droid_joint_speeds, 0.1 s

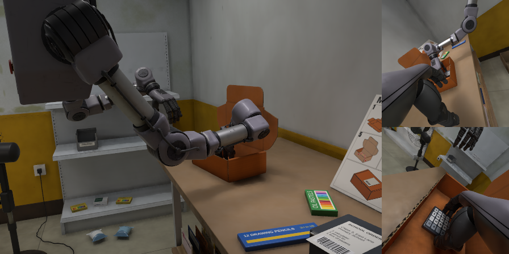R joints 30 -7 65 -149 93 96, 527 -4 21, 0 0 -100, 0 100 0, 54, tips 15 12 124, 23 80 126, 5 80 125, -14 80 122, -34 75 109. L joints 7 45 104 -92 82 121, 411 256 152, 6 -17 -98, -30 94 -18, 73, tips 15 -3 125, 24 -90 126, 5 -91 126, -15 -91 122, -37 -89 109. Torso joints 482. Base. Camera -65 -916 387, 44 87 -21, 89 -46 -5

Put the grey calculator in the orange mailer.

[0.03, 0.00, -0.08, 0.00, -0.04, -0.02, 0.60, 0.000, 0.000, 0.000, 0.000, 0.000, 0.000, 0.000, 0.000, 0.000, 0.000, 0.000, 0.000, 0.000, 0.000, 0.000, 0.01, -0.01, 0.00, 0.00, 0.00, 0.00, 0.24, 0.000, 0.000, 0.000, 0.000, 0.000, 0.000, 0.000, 0.000, 0.000, 0.000, 0.000, 0.000, 0.000, 0.000, 0.000, 0.000, 0.000, 0.000, 0.00]
